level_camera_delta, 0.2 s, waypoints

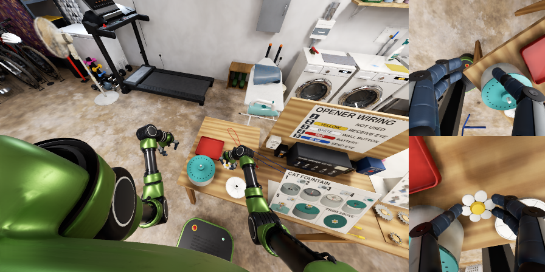R 157 874 407, 0 100 0, 88 0 -47, 44, tips 0 -31 145, 12 31 147, -12 31 146. L -215 738 443, 0 100 0, 85 0 53, 48, tips 0 33 145, 12 -32 147, -12 -32 147. Base. Camera 943, 0 80 60, 100 0 0

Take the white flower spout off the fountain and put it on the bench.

R500525500500500500485t500522493i500481496m500481495 L500525500500500500501t500500500i500500500m500500500 B500500500
